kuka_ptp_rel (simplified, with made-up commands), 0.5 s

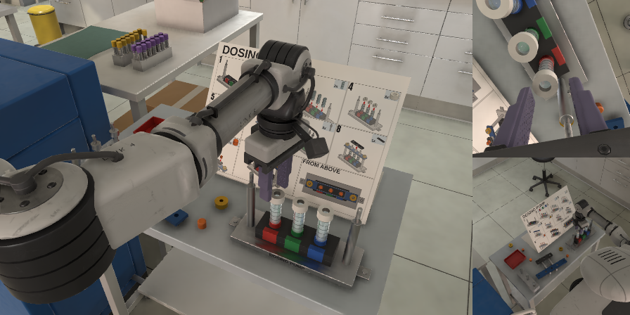R joints 91 94 -89 90 94 -92 -78, 625 -403 137, -1 0 -100, -98 22 1, 37. Torso joints 690. Base. Camera 167 -597 579, 68 41 -61, 50 -86 -1

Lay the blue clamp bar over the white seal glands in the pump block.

PTP_REL {A1 10.62, A2 0.21, A3 1.16, A4 21.36, A5 0.69, A6 0.98, A7 9.45}
GRIP(50.4)
